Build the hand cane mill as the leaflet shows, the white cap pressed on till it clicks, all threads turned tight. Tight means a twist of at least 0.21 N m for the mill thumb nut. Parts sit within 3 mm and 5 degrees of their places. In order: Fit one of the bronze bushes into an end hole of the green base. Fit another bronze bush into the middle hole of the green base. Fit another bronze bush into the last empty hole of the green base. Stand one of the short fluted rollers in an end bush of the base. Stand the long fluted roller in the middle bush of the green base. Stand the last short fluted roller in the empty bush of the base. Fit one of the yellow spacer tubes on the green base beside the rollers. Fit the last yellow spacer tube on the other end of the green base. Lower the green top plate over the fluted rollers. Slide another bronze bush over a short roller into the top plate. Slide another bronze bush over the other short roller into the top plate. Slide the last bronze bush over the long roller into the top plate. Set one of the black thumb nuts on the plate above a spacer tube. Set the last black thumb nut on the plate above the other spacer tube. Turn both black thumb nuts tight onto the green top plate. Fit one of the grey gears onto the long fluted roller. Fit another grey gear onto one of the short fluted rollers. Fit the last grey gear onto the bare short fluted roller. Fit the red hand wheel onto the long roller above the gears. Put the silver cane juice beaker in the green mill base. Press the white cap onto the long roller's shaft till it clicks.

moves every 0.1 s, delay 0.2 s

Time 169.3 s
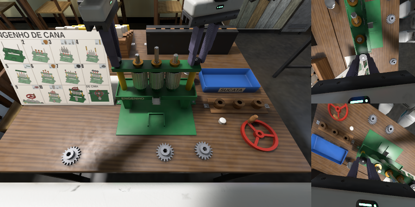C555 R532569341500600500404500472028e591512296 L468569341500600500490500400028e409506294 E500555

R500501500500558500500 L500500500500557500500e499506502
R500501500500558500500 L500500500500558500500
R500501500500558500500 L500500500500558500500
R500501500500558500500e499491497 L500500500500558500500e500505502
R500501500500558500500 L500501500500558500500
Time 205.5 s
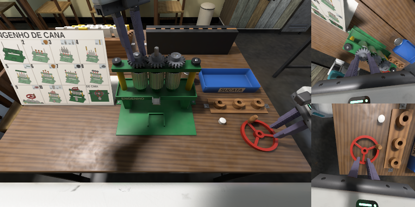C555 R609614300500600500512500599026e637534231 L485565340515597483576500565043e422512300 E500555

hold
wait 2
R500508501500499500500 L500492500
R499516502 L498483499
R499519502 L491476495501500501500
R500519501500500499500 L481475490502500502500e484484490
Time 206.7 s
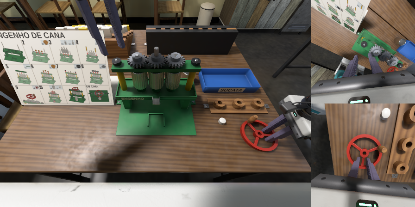C555 R608626300500600499511501599026e637534235 L465554330511599489576499565041e402506290 E500555

L447516471502500503500e455515467
L447518472502501503500e458516463
L448519472502501503500e462517460
L449519472502500503500e466518457
L449519472502500503500
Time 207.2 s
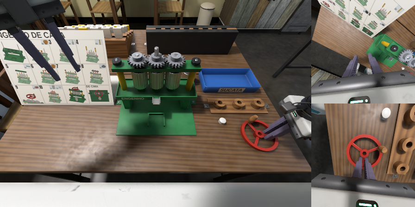C555 R608626300500600500511500599010e637534235 L436563314506600495577499564041e377514270 E500555

L450517474502500503500
L454514476502500503500
L466509482502500503500
L479504489
L491501495
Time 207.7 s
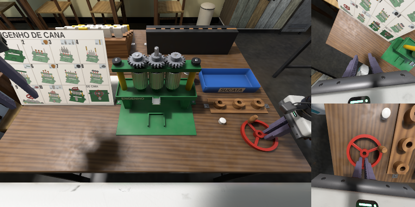C554 R608626300500600500511500599010e637534235 L411571301501600500577499564041e364525245 E500555

hold
L500500500
hold
R500498500
R498491501500502500500
R495480502501506500500
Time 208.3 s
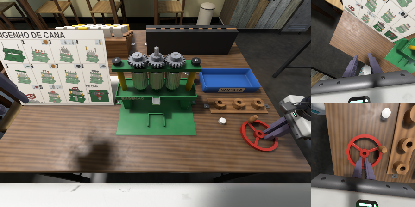C555 R608625300500600499511501599010e637534235 L408571299500600500577500564041e363526243 E500555

R485466504501516500500
R474454507500524501500
R466450509500526501500
R461452510500525500500e495485528 Le501500500
R458454512500524500500
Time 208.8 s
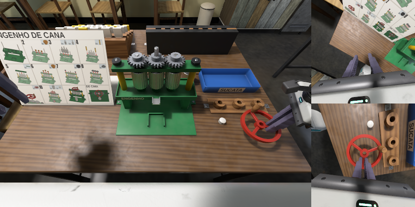C555 R598606303500600500543500590010e637532239 L408571299500600500577500564041e363526243 E500555

R457455513500523501500
R455459513500522501500
R454460514500521501500
R452460514501521501500e476471538
R451461514501521501500
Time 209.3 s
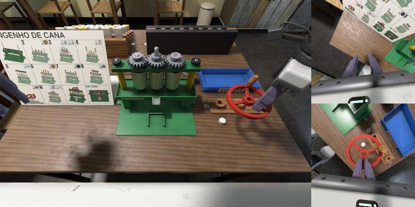C555 R573582310501600499577500564010e629520261 L408571299500600500577500564041e363526243 E500555

R451463514501521500500
R450465515501521500500
R449467515501521501500
R448468515501521501500e457472525
R447469516501522501500e453472521
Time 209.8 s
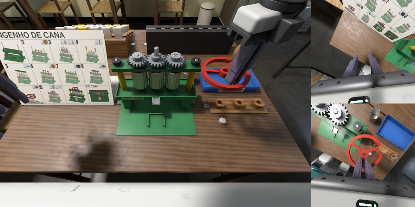C555 R546562318501600499596500528010e609504280 L408571299500600500577500564041e363526243 E500555

R446472517501523500500e450476519
R445475517501524500500e446480516
R445479518501525501500e444483512
R446487518501526501500
R449495517501526500500
